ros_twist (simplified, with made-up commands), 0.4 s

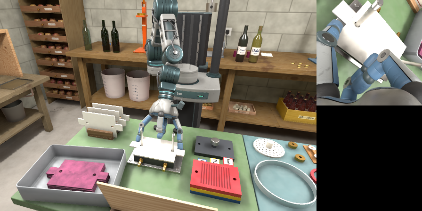R 559 -41 49, 62 -1 -79, -1 -100 0, 140, tips 0 -78 163, -23 0 97, 0 80 160, 14 0 130. Base. Camera 1117 76 510, -86 -19 -48, -22 98 1

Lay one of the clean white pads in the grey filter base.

twist: {linear: {x: 0.000, y: 0.001, z: -0.001}, angular: {x: 0.00, y: 0.00, z: 0.01}}
gripper: {position: 0.160}
thumb: {thumb_x: 0.000, thumb_y: -0.081, thumb_z: -0.033}
index: {index_x: 0.000, index_y: 0.000, index_z: 0.000}
middle: {middle_x: 0.000, middle_y: 0.051, middle_z: -0.013}
ring: {ring_x: 0.000, ring_y: 0.000, ring_z: 0.000}
cmd_vel: {linear: {x: 0.000, y: 0.000}, angular: {z: 0.000}}
